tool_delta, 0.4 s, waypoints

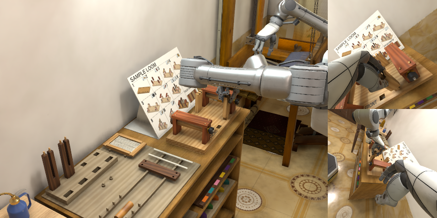R 470 675 1650, 0 100 0, -88 0 -48, 43, tips 14 21 134, 25 80 136, 7 80 135, -11 43 71. L 264 795 1431, -7 100 3, 85 8 -52, 11, tips 16 -36 135, 26 -63 136, 7 -63 136, -11 -47 60. Base. Camera 1678, -1 51 86, 100 2 0

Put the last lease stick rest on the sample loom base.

R500500500500500500501t500500500i500500500r500500500 L500501517500500500489t500482494i498510497m499508496r500501500 B500500500
